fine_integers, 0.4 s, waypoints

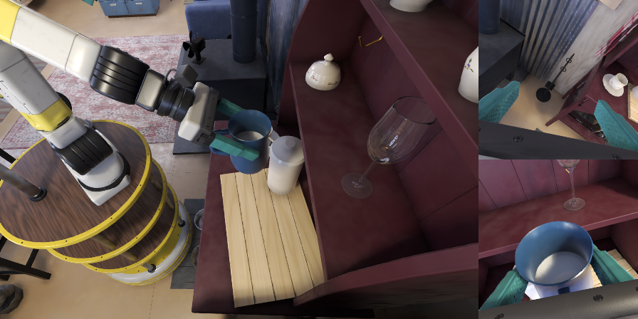R 347 -615 382, 53 -65 -54, -77 -63 0, 79. L 423 213 428, 60 -48 -64, -45 -86 22, 110. Camera 105 -823 751, 40 42 -82, 69 -72 -3
34677,-61523,38240,22152,-10445,11999,7932,42298,21273,42847,24901,-4763,10529,11000

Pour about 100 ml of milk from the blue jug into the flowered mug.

38299,-55285,32972,22391,-10054,11675,6951,42271,21296,42854,24885,-4772,10540,11000
